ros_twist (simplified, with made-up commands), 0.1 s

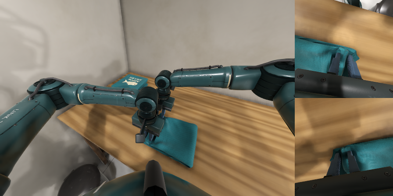R 465 -43 812, 0 0 -100, -42 -91 0, 20. L 340 14 813, 0 -1 -100, 42 91 0, 20. Base. Head 3 39. Camera 115 4 1209, 78 4 -63, 5 -100 0

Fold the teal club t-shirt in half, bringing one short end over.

right_twist: {linear: {x: 0.032, y: 0.061, z: -0.004}, angular: {x: 0.00, y: 0.00, z: 0.00}}
right_gripper: {position: 0.020}
left_twist: {linear: {x: 0.027, y: 0.061, z: -0.002}, angular: {x: 0.00, y: 0.00, z: 0.00}}
left_gripper: {position: 0.020}
cmd_vel: {linear: {x: 0.000, y: 0.000}, angular: {z: 0.00}}
head: {pan: 0.00, tilt: 0.00}
